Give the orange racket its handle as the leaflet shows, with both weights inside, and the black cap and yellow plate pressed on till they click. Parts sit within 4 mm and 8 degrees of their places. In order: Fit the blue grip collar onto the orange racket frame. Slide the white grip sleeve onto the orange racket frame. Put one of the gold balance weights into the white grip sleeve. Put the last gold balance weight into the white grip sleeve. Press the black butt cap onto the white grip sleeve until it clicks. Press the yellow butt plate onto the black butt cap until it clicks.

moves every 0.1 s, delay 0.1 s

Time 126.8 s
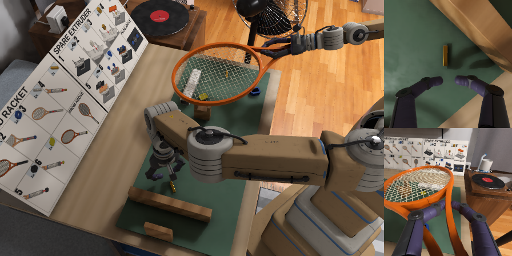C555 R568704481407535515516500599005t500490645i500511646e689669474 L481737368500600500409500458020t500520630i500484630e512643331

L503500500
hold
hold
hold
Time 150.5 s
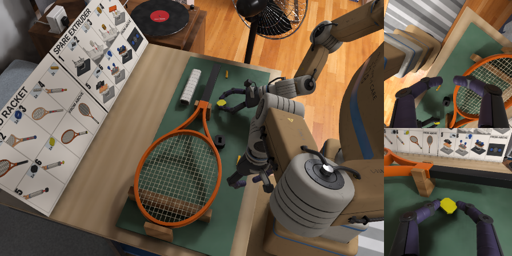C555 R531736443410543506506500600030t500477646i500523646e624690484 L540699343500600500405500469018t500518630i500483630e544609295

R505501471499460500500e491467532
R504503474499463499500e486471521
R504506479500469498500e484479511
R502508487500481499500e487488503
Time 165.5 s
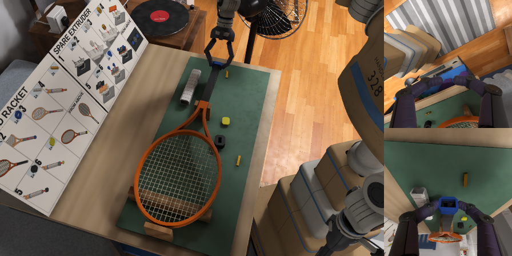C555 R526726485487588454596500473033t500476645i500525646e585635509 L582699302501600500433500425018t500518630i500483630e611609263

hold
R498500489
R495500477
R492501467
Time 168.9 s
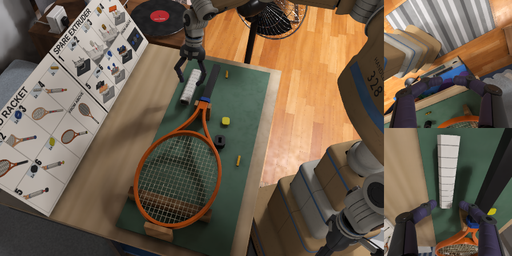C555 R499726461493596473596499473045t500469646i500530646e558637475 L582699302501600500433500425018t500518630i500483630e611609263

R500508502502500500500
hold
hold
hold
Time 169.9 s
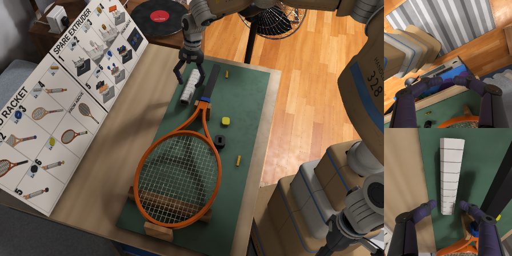C555 R498728461493597475596500473045t500469646i500530646e557639473 L582699302501600500433500425018t500518630i500483630e611609263

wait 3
R502506498501501500500
R502513497501502500500
R502516498
R502515499
R502513499
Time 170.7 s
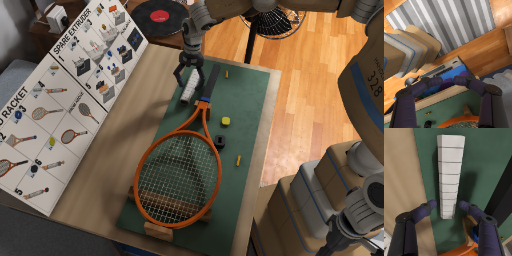C555 R498732461493597476596500471045t500469646i500530646e557642471 L582699302501600500433500425018t500518630i500483630e611609263

R502512499500500501500t500505500i500495500
R502508499
Rt500505500i500495500
Rt500505500i500495500
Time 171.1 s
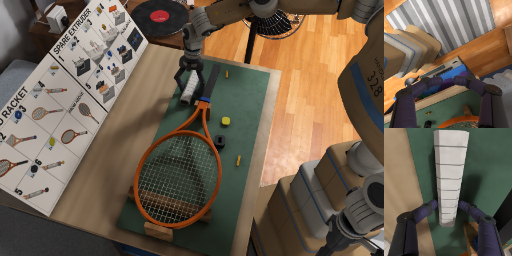C555 R498736461492597476596500471038t500473646i500527646e557646470 L582699302501600500433500425018t500518630i500483630e611609263

Rt500505500i500499500
Rt500505499i500491498
Rt500516494i500474490
Rt500527487i500459479
R503499500t500529485i500457476
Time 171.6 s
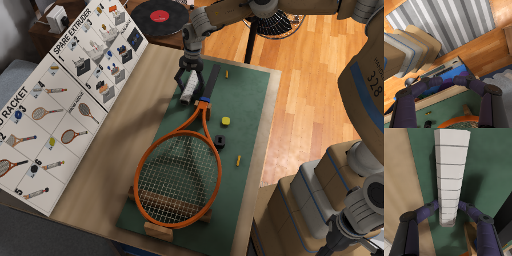C555 R498736461492597476596500471031t500476646i500524646e557646469 L582699302501600500433500425018t500518630i500483630e611609263

R502494500t500530486i500456476
R501488501
R501478505
R503473513
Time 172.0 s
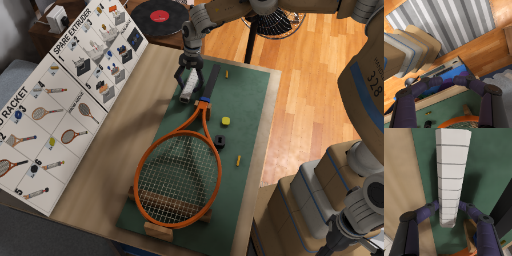C555 R498732462492597476596501471030t500478645i500524646e557642472 L582699302501600500433500425018t500518630i500483630e611609263

R509479528
R517491543
R522500554e511501523
R523503557
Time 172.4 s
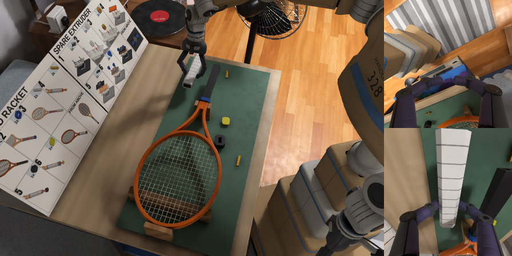C555 R502726475492597476596501471030t500478645i500524646e560637479 L582699302501600500433500425018t500518630i500483630e611609263

R524504558
R525503556
R529503547
R536504535e520497528
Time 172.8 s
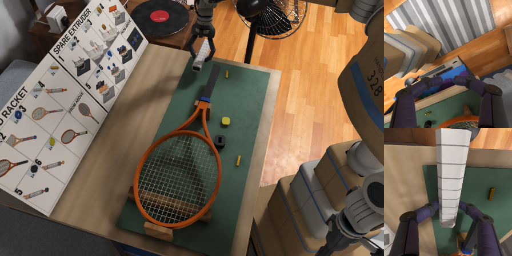C555 R511727499492597475596500471030t500478645i500524646e565640488 L582699302501600500433500425018t500518630i500483630e611609263

R545504515500500499500e533491540
R551501500e547489547
R544498491500499500500
R533499490
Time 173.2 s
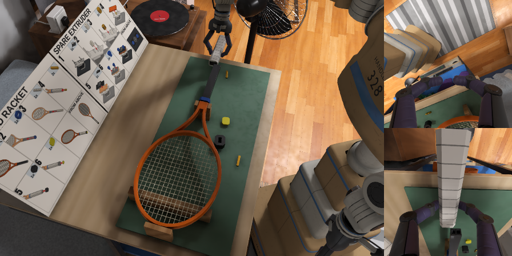C555 R529728505492597476596500471030t500478645i500524646e580637505 L582699303501600500433500425018t500518630i500483630e611609263

R517500493
R503501497
R494501500
R492500501
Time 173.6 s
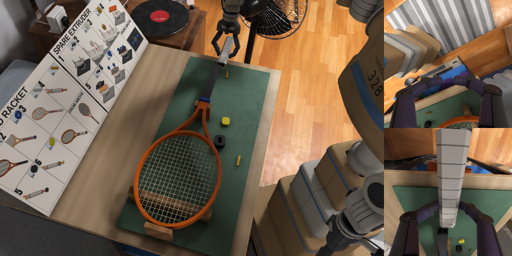C555 R534728503493597475596500472030t500478645i500524646e588636511 L582699302501600500434500425018t500518630i500483630e611609263

R495500501
hold
hold
hold
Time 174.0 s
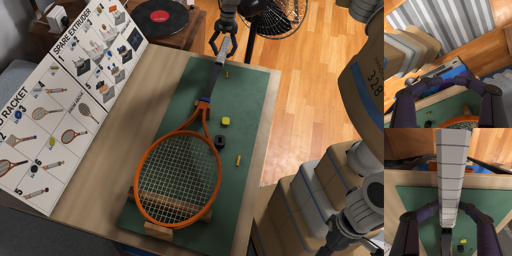C555 R532728503493597475596500472030t500478645i500524646e586636509 L582699302501600500433500425018t500518630i500483630e611609263

hold
hold
R500500500
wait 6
R500495494501499500500
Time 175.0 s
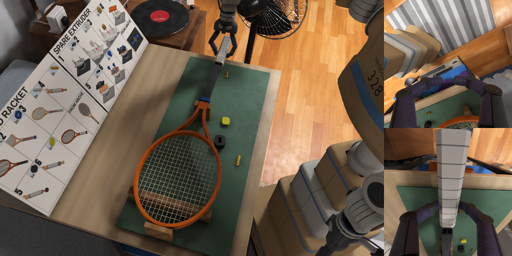C555 R532728504493597475596500472030t500478645i500524646e585636509 L582699302501600500433500425018t500518630i500483630e611609263

R498490490502499500500
R498491489
R498495490
R499499490
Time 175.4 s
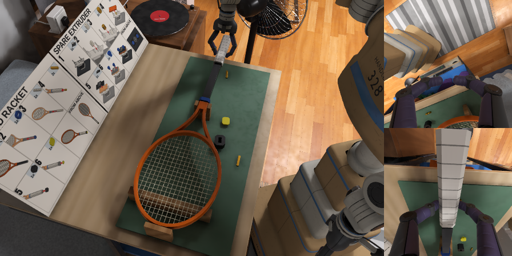C555 R531725501493597477596501472030t500478645i500524646e585635509 L582699302501600500433500425018t500518630i500483630e611609263

R499500491
R499501491
R499500491
R500500494
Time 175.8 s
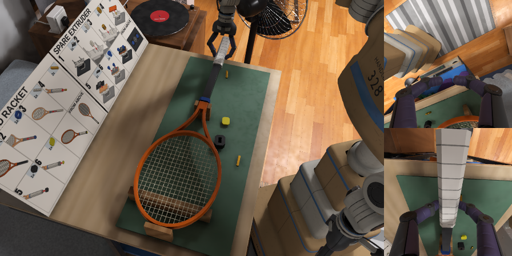C555 R530725497493597477596500472030t500478645i500524646e585635509 L582699302501600500433500425018t500518630i500483630e611609263

hold
hold
R498500489
R495500478
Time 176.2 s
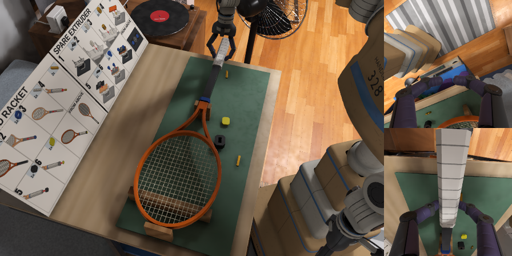C555 R529725496493597477596500473030t500478645i500524646e584635509 L582699302501600500433500425018t500518630i500483630e611609263

R492500468
R490500463
R489500461
R490500461
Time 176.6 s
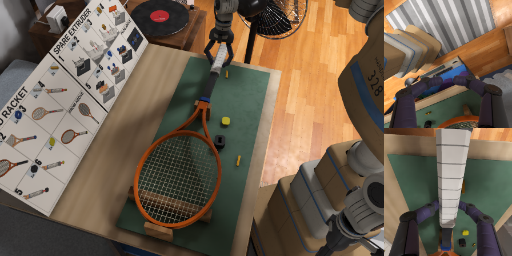C555 R526725484493597477596500473030t500478645i500524646e581635506 L582699302501600500434500425018t500518630i500483630e611609263

R490500460
R490500461
R490500461
R490500463
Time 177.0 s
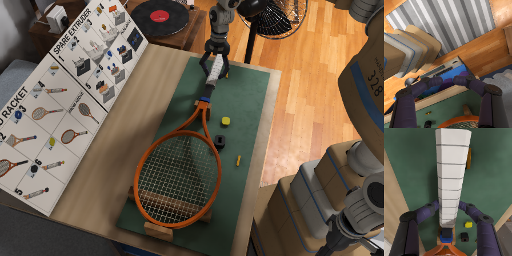C555 R521725468493597477596500472030t500478645i500524646e574636500 L582699302501600500433500425018t500518630i500483630e611609263

R493501471
R495500478
R497500485
R498500489
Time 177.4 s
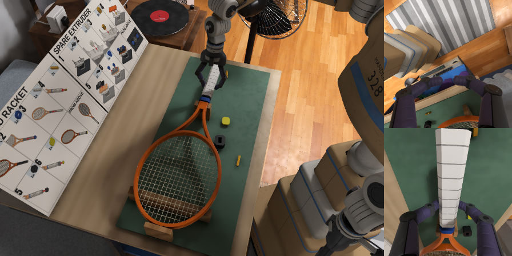C555 R518725456493597477596500473030t500478645i500524646e568637493 L582699302501600500433500425018t500518630i500483630e610609263

hold
R500500497
hold
hold
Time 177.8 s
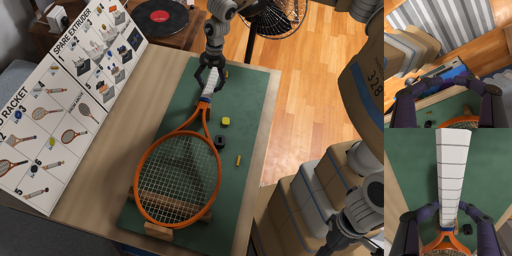C555 R517725454493597477596500472030t500478645i500524646e567637492 L582699303501600500433500425018t500518630i500483630e611609263

R501500498t500515495i500475491
R501500499t500501500i500499500
R501500500t500498500i500502500
R501499500t500496500i500504500
R502492502t500494500i500504500e499491501
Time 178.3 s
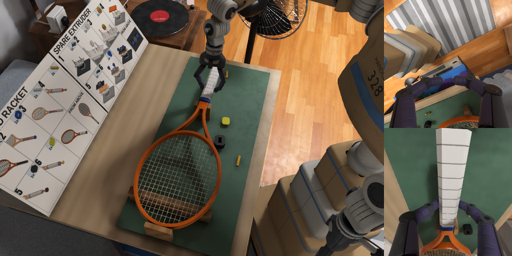C555 R517725454493597477596500473035t500475645i500527646e567637492 L582699302501600500434500425018t500518630i500483630e611609263

R503484505t500494500i500504500
R504479506i500502500
R504480506
R503486504
